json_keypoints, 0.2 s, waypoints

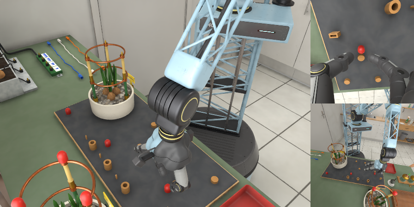R 780 -58 74, -4 -3 -100, -64 -76 5, 30, tips 0 -31 175, 30 123 158, 0 23 177, -30 123 158. Camera 1207 55 684, -74 -26 -62, -32 95 -1
{"arm": {"points": [784.3, -53.9, 194.3, 796.1, -38.3, 73.2, 763.8, -76.8, 75.6], "thumb": [0.0, -30.6, 174.7], "index": [30.3, 123.5, 158.1], "middle": [0.0, 23.0, 176.6], "ring": [-30.3, 123.4, 157.6]}}

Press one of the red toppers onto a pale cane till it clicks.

{"arm": {"points": [783.9, -54.0, 185.1, 798.6, -35.6, 64.0, 761.7, -79.4, 66.4], "thumb": [0.0, -31.6, 176.1], "index": [30.3, 124.3, 157.3], "middle": [0.0, 29.3, 178.3], "ring": [-30.3, 124.8, 156.7]}}
